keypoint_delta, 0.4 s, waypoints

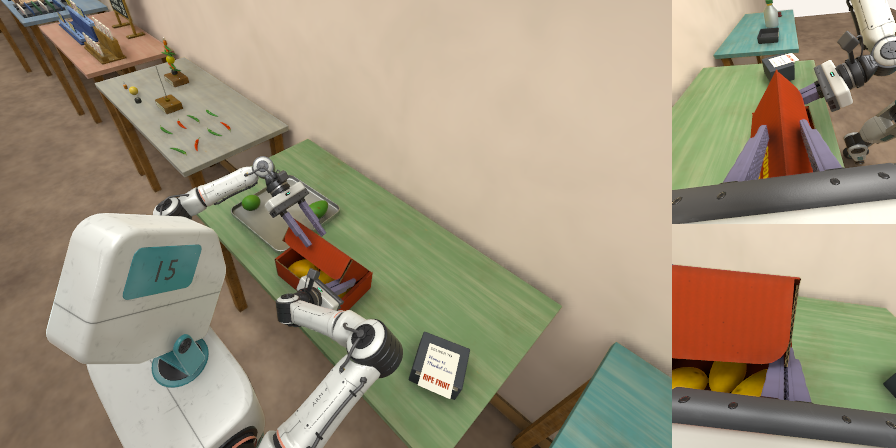R 45 925 646, 62 46 64, 70 4 -71, 3. L -62 829 740, 59 58 -57, -67 -4 -74, 52. Base. Camera 1046, 0 72 69, 100 0 0

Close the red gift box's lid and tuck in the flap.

R500499500480501520520503480 L499503502504503505497503499 B500500500
